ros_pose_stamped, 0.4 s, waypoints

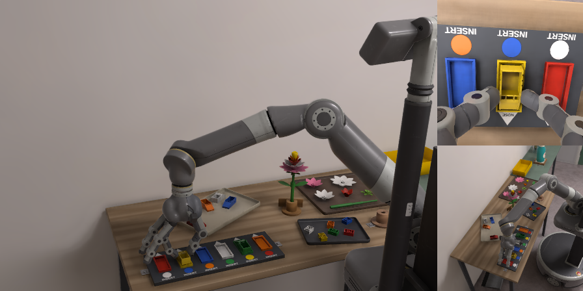R 295 607 44, -9 3 -100, -16 99 5, 23, tips 0 -24 176, 30 111 167, 0 22 178, -30 111 167. Camera -927 744 845, 91 -18 -36, -20 -98 0
pose: {position: {x: 0.2954, y: 0.6074, z: 0.0444}, orientation: {x: 0.079, y: -0.996, z: -0.020, w: 0.045}}
gripper: {position: 0.0228}
thumb: {thumb_x: 0.0000, thumb_y: -0.0239, thumb_z: 0.1760}
index: {index_x: 0.0303, index_y: 0.1106, index_z: 0.1671}
middle: {middle_x: 0.0000, middle_y: 0.0221, middle_z: 0.1782}
ring: {ring_x: -0.0303, ring_y: 0.1106, ring_z: 0.1671}

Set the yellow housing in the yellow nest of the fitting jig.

pose: {position: {x: 0.2927, y: 0.6075, z: 0.0424}, orientation: {x: 0.081, y: -0.996, z: -0.023, w: 0.002}}
gripper: {position: 0.0081}
thumb: {thumb_x: 0.0000, thumb_y: -0.0207, thumb_z: 0.1752}
middle: {middle_x: 0.0000, middle_y: 0.0164, middle_z: 0.1765}
